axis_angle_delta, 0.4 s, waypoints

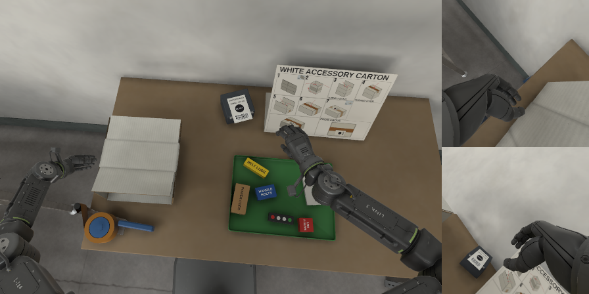R 525 -218 314, 53 25 -81, 74 32 59, 30, tips 13 18 105, 18 60 105, 4 61 106, -11 61 102, -23 62 92. L 536 457 80, 27 -78 -56, -42 -62 66, 12, tips 12 -27 105, 18 -52 105, 3 -52 105, -11 -52 102, -23 -54 92. Base. Camera 247 -39 1066, 32 0 -95, 0 -100 0

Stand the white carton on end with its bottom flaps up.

right position: 4.0 0.0 -6.0; rotation: -0.87 -0.39 0.29 43.9; gripper: 2.9; thumb: 0.0 0.0 0.0; middle: 0.0 0.0 0.0; ring: 0.0 0.0 0.0; little: 0.1 0.0 0.0
left position: 0.0 0.0 0.0; rotation: -0.62 -0.28 -0.73 0.3; thumb: 0.0 0.0 0.0; index: 0.0 0.0 0.0; middle: 0.0 0.0 0.0; ring: 0.0 0.0 0.0; little: 0.0 0.0 0.0
base: 0.1 0.0 0.0
